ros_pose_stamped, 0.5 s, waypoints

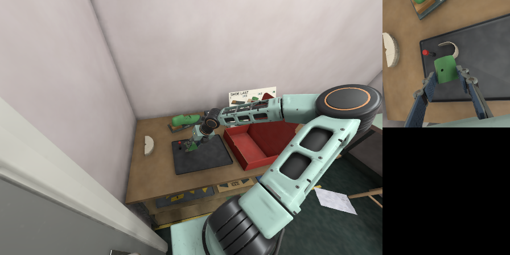R 478 -6 929, 32 23 -92, 8 -97 -22, 51. Base. Head -13 43. Camera 0 117 1526, 71 -16 -68, -22 -98 0
pose: {position: {x: 0.4777, y: -0.0059, z: 0.9288}, orientation: {x: -0.980, y: -0.020, z: -0.163, w: 0.113}}
gripper: {position: 0.0508}
base: {forward: 0.0000, left: 0.0000, turn_left: 0.000}
head: {pan: -0.220, tilt: 0.750}

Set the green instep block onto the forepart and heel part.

pose: {position: {x: 0.6023, y: -0.0448, z: 0.9627}, orientation: {x: -0.958, y: 0.237, z: -0.154, w: 0.045}}
gripper: {position: 0.0403}
